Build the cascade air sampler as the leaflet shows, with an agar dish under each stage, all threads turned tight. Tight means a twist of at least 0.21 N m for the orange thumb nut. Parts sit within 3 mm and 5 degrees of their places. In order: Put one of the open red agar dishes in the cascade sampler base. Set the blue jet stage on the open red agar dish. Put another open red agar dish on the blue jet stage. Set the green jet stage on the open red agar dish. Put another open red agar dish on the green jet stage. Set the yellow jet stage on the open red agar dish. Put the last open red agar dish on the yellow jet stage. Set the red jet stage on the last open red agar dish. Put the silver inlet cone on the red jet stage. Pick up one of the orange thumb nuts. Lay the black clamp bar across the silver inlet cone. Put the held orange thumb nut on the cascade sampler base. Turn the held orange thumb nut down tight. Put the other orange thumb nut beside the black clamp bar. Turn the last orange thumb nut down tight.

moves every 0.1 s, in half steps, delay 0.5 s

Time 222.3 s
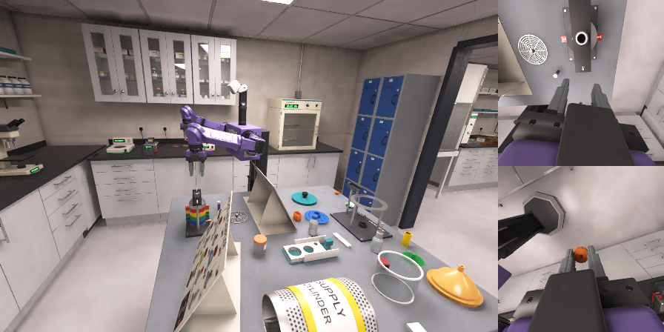C518 R383585658500600500400500493026e391558737 L437597507500600499400500506044e514563532

L481470624503542500500e468482503
L482474612501540498500
L486478595501534498500
L491486561
L497492530503510500500
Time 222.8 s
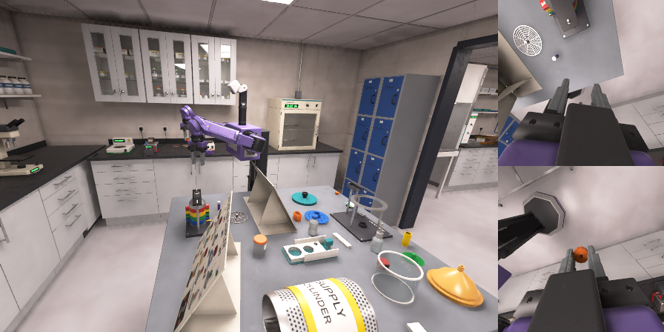C518 R383585658500600500400500493026e391558737 L432590533500600499407500537044e512559532

hold
hold
hold
hold
B500500502
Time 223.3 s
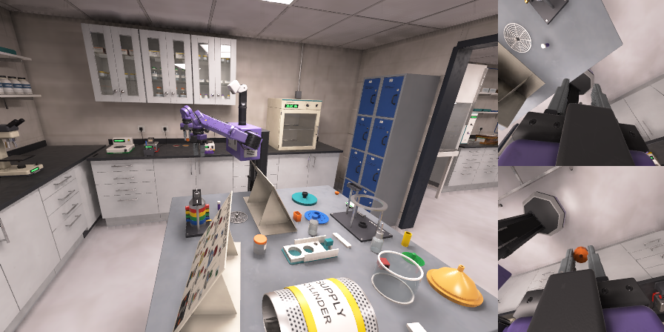C518 R383585658500600500400500493026e391558737 L429585553501600499419501558044e506556533

B500500508
B500500516
B500500525
L502500497 B500500533
R502500497 B500500542
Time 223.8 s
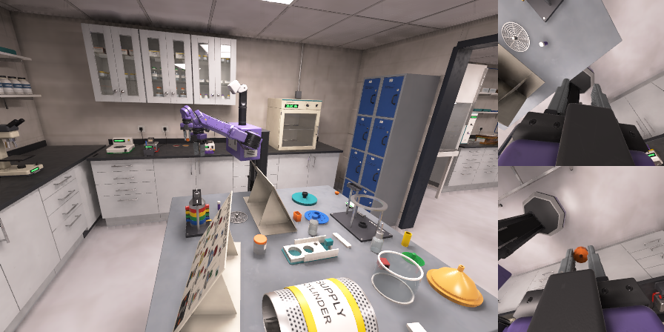C518 R383585658500600500400500493026e391558737 L429585553501600500419500559044e506556533

B500500549
L503500500 B500500556
B500500561
R501498498 B500500567
L503500500 B500500573
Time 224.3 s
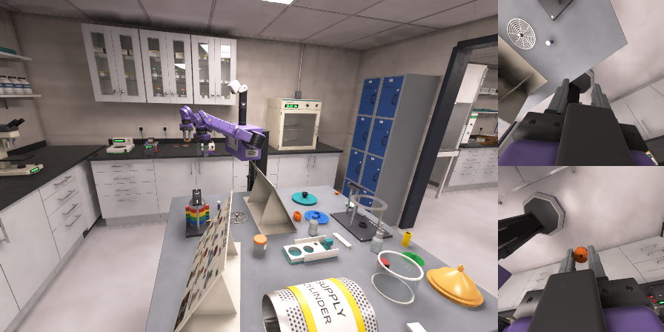C518 R384585649500600500401500485026e385558726 L438585548501600500415500552044e519556534

B500500578
R501500498 B500500581
B500500584
B500500587
B500500588
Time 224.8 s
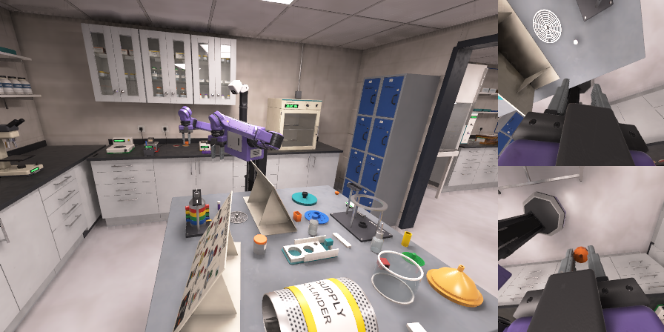C518 R390585624500600500406500465026e375558699 L465585537501600500406500533044e548556541

B500500588
B500500588
B500500588
B500500586
B500500584
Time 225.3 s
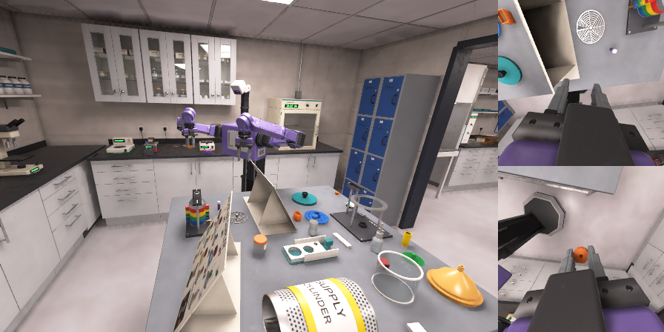C518 R408585593500600500421500439026e372558660 L505585532500600501400500504044e584556561

B500500580
B500500576
B501500570
B501500565
B500500559
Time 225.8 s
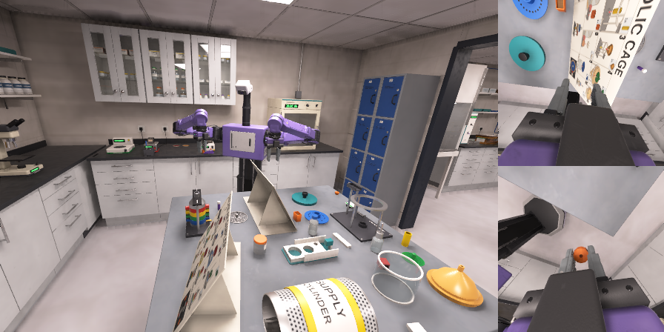C518 R435585568500600500443500418026e380558621 L546585540500600501404500473044e612556591

R497500500 L498500499 B499500552
B500500545
B500500537
R497500500 B500500529
L497500498 B500500521
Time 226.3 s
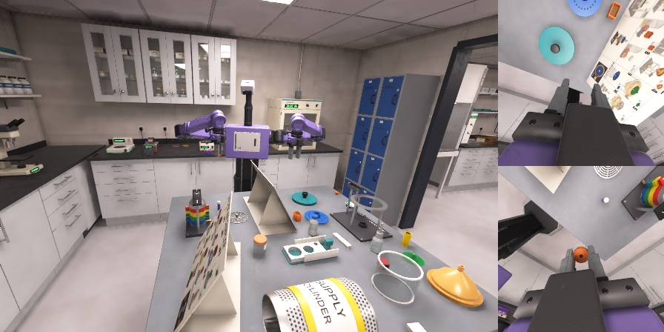C518 R462585555500600500466500406026e395558592 L577585555500600501414500450044e627556621

R497500500 B500500513
R497500500
hold
hold
L498500499
